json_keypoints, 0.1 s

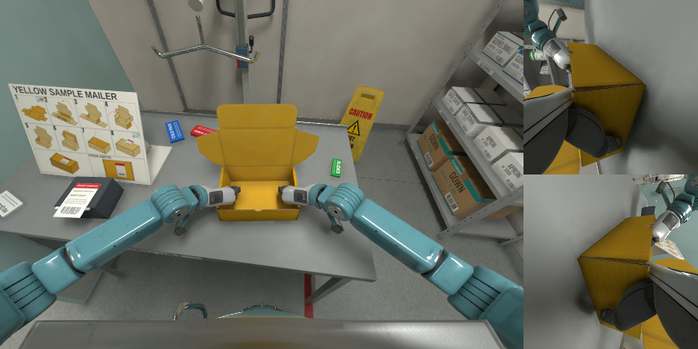R 486 -103 885, 69 -9 -72, 7 100 -6, 6, tips 13 36 123, 21 56 124, 5 57 124. L 482 120 886, 69 9 -71, -8 100 5, 15, tips 13 -33 124, 20 -63 125, 4 -62 124. Base. Head 0 52. Camera 112 0 1453, 62 0 -79, 0 -100 0
{"right": {"points": [402.7, -92.9, 970.5, 485.0, -116.2, 885.3, 486.8, -90.2, 883.9], "thumb": [12.7, 35.5, 123.4], "index": [20.7, 55.9, 124.0], "middle": [4.6, 57.4, 123.9]}, "left": {"points": [399.1, 109.5, 971.4, 480.9, 137.8, 886.5, 483.7, 102.9, 884.7], "thumb": [12.7, -32.7, 123.6], "index": [20.1, -63.2, 125.2], "middle": [4.0, -62.4, 124.5]}, "base": [0.0, 0.0, 0.000], "head": [-0.001, 0.909]}

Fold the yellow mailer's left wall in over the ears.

{"right": {"points": [401.3, -93.9, 961.8, 485.2, -114.8, 878.0, 486.5, -94.8, 876.7], "thumb": [15.0, 42.9, 121.5], "index": [21.1, 51.6, 122.6], "middle": [4.6, 56.4, 123.5]}, "left": {"points": [397.3, 109.8, 969.2, 481.7, 133.7, 886.6, 483.6, 113.8, 885.3], "thumb": [17.5, -57.9, 112.8], "index": [20.1, -45.1, 118.1], "middle": [4.1, -54.4, 121.6]}, "base": [0.1, 0.0, 0.000]}
